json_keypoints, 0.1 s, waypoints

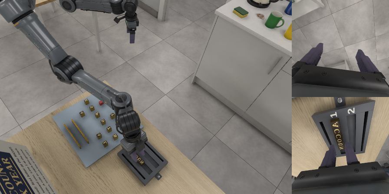R 433 -748 72, 15 -26 -95, 87 50 0, 29. L 546 18 75, 0 0 -100, 0 100 0, 94. Base. Camera 329 -1063 932, 19 56 -80, 97 -23 7
{"right": {"points": [415.5, -717.0, 186.8, 411.7, -760.2, 72.3, 454.5, -735.8, 72.2]}, "left": {"points": [545.6, 17.9, 194.8, 545.6, 74.9, 74.8, 545.6, -39.1, 74.8]}, "base": [0.0, 0.0, 0.000]}

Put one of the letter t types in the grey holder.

{"right": {"points": [391.8, -679.2, 189.1, 383.8, -719.8, 73.0, 432.1, -690.8, 73.2]}, "left": {"points": [545.2, 18.1, 195.7, 545.2, 75.1, 75.7, 545.2, -38.9, 75.7]}, "base": [0.0, -0.4, 0.001]}
